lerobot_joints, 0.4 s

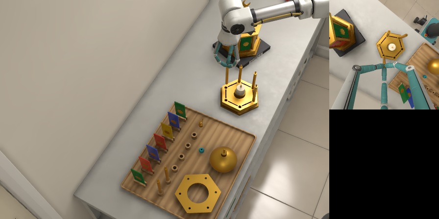R joints 89 69 -97 99 88 -83 -59, 544 -463 1041, -1 0 -100, 0 100 0, 1, tips 0 -6 199, 7 4 199, -5 3 199. Torso joints 502. Base. Camera 268 535 2274, 28 -48 -83, -91 -40 -8
{"j1.pos": 89.0, "j2.pos": 68.7, "j3.pos": -96.9, "j4.pos": 98.9, "j5.pos": 88.3, "j6.pos": -82.7, "j7.pos": -59.4, "grip.pos": 1, "thumb_x.pos": 0.0, "thumb_y.pos": -6.5, "thumb_z.pos": 198.9, "index_x.pos": 7.1, "index_y.pos": 4.1, "index_z.pos": 199.0, "middle_x.pos": -5.0, "middle_y.pos": 3.3, "middle_z.pos": 199.2, "t1.pos": 502.1, "forward.pos": 0.0, "left.pos": 0.0, "turn_left.pos": 0.0}

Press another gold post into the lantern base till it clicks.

{"j1.pos": 87.9, "j2.pos": 68.7, "j3.pos": -97.1, "j4.pos": 98.7, "j5.pos": 87.5, "j6.pos": -81.5, "j7.pos": -59.6, "grip.pos": 0, "thumb_x.pos": 0.0, "thumb_y.pos": 3.4, "thumb_z.pos": 195.4, "index_x.pos": -6.5, "index_y.pos": -3.5, "index_z.pos": 193.5, "middle_x.pos": 8.0, "middle_y.pos": -4.3, "middle_z.pos": 193.8, "t1.pos": 502.1, "forward.pos": 0.0, "left.pos": 0.0, "turn_left.pos": 0.0}
